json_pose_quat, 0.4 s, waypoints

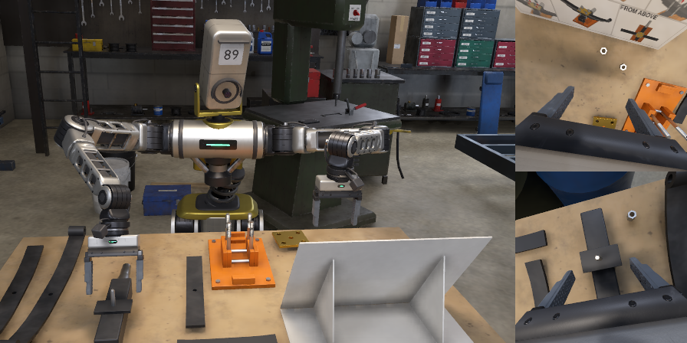R 604 -235 88, 42 2 -91, 6 -100 0, 99. L 441 310 183, 0 0 -100, 6 -100 0, 94. Base. Camera 1590 1 720, -94 8 -33, 7 100 3
{"right": {"position": [0.604, -0.235, 0.088], "rotation": [0.006, -0.976, -0.028, -0.216], "gripper": 0.099}, "left": {"position": [0.441, 0.310, 0.183], "rotation": [0.001, 1.000, 0.030, 0.002], "gripper": 0.094}, "base": [0.000, 0.000, 0.000]}

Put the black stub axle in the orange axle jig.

{"right": {"position": [0.604, -0.235, 0.022], "rotation": [0.006, -0.976, -0.029, -0.216], "gripper": 0.096}, "left": {"position": [0.442, 0.309, 0.183]}}
